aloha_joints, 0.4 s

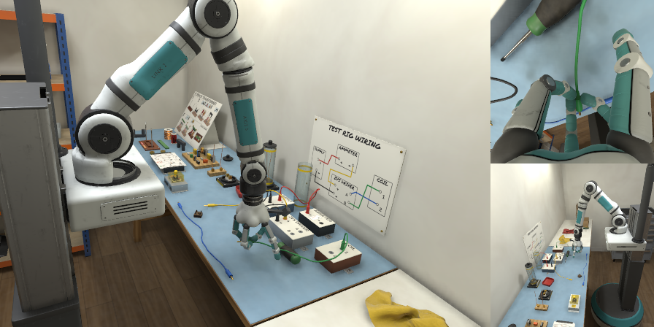R joints 9 36 131 17 9 151, 449 -51 59, 9 3 -100, -100 -4 -9, 5, tips 0 -2 131, 91 -30 144, 13 16 130, -6 5 131, -92 -30 144. Torso joints 784. Base. Camera -39 -802 665, 47 80 -36, 87 -48 7
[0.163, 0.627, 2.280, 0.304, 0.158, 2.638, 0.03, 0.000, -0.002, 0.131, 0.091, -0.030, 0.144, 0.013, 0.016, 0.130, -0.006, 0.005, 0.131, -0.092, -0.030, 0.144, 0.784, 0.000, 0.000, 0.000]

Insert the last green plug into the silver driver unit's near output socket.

[0.258, 0.484, 2.305, 0.557, 0.355, 2.092, 0.00, 0.000, 0.009, 0.119, 0.089, -0.029, 0.145, 0.007, 0.009, 0.124, 0.003, -0.004, 0.121, -0.089, -0.029, 0.145, 0.784, 0.000, 0.000, 0.000]
